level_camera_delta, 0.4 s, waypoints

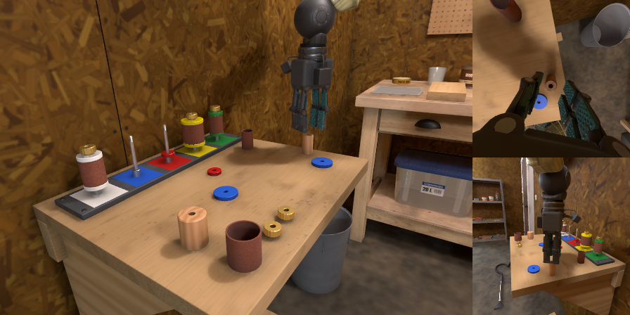R 167 203 719, -1 100 0, 91 1 41, 41. Base. Camera 1165, -2 37 93, 100 4 0

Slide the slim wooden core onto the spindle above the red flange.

R499542500500500500500 B500500500
